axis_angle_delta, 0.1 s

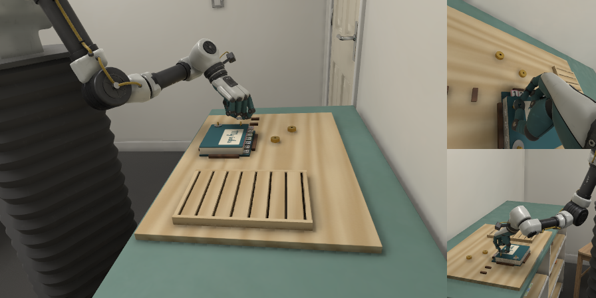R 378 -440 65, 0 0 -100, 0 -100 0, 9, tips 18 30 107, 18 63 108, 6 45 64, -10 43 56, -22 42 51. Base. Camera -333 -1018 404, 67 61 -43, 64 -76 -9

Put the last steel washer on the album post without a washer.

position: 0.1 -0.1 -0.4; gripper: 0.0; thumb: 0.0 0.4 -0.2; index: 0.1 -0.6 -0.3; middle: 0.0 0.0 -0.1; ring: 0.0 0.0 0.0; little: 0.1 -0.1 0.0
base: 0.0 0.0 0.0
